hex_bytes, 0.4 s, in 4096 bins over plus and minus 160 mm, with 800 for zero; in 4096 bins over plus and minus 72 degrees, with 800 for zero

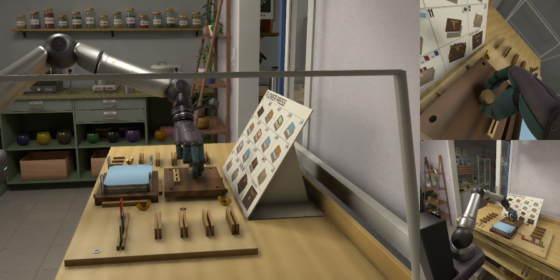R -46 358 1179, 0 100 -1, 29 0 -96, 35, tips 15 21 125, 24 70 125, 7 70 125, -10 40 66, -22 39 60. Base. Camera 427, 0 23 97, 100 1 0

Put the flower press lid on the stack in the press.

8047FF7FD800800800E3C80E87A7E78007BA8017F37C17F7800800800800800800800800800
